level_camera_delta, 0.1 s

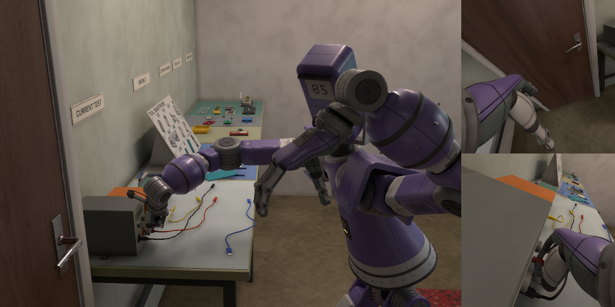R -287 700 1362, -27 96 -7, 11 11 99, 0, tips 18 35 106, 19 56 108, 6 45 63, -10 43 56. L 104 313 721, 0 100 0, 98 0 18, 96, tips 15 12 123, 21 -106 124, 4 -106 125, -13 -107 122. Base. Camera 1667, -1 29 96, 100 2 0

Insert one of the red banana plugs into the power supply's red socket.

R500500500500500500499t500499500i500500500m500500501r500500500 L499500500 B500500500
